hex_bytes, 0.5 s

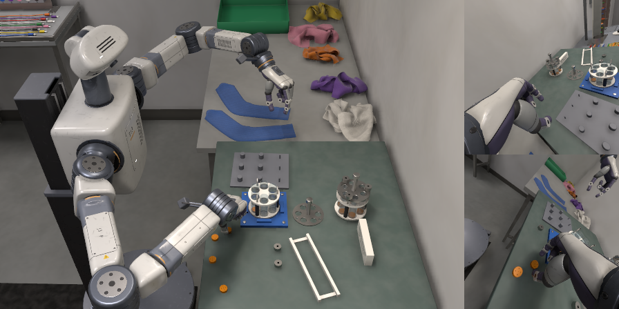R -54 1035 905, 1 100 3, 22 -4 98, 20, tips 15 22 124, 15 72 126, 6 44 74, -10 40 66, -22 39 59. L 117 887 1265, -1 95 -31, -80 17 57, 23, tips 15 -21 124, 15 -74 126, 7 -43 74, -10 -40 66, -22 -39 59. Camera 1069, -3 65 76, 100 4 0

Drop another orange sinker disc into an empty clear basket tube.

7F57FF8FA8018027F2CAB800800800800800800800800800800800800800800800800800800800800800C2D800800800800800800800800800800800800800800800
